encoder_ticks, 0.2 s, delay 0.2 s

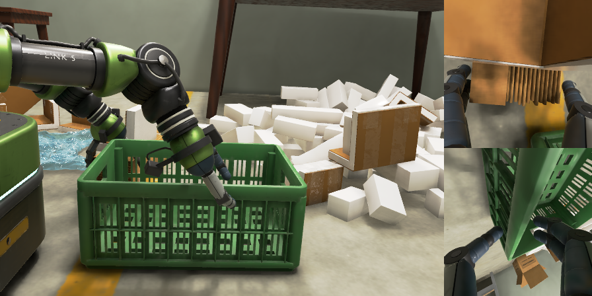R joints -37 13 71 -31 -67 -43, 570 97 162, 46 48 -75, -28 88 39, 44, tips 0 -30 145, 12 30 147, -12 30 147. L joints 58 -18 90 43 -43 80, 290 497 72, 6 40 -91, 99 -16 0, 126, tips 0 75 145, 12 -74 147, -12 -74 147. Torso joints 44. Camera 544 -577 419, 3 96 -26, 100 -2 5
1630,2194,2860,1690,1286,1556,44,0,-30,145,12,30,147,-12,30,147,2702,1844,3073,2536,1556,2960,126,0,75,145,12,-74,147,-12,-74,147,44

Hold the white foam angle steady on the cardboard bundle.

1629,2197,2839,1685,1301,1567,44,0,-31,145,12,31,147,-12,29,147,2702,1845,3071,2537,1559,2958,126,0,75,145,12,-73,146,-12,-74,147,44
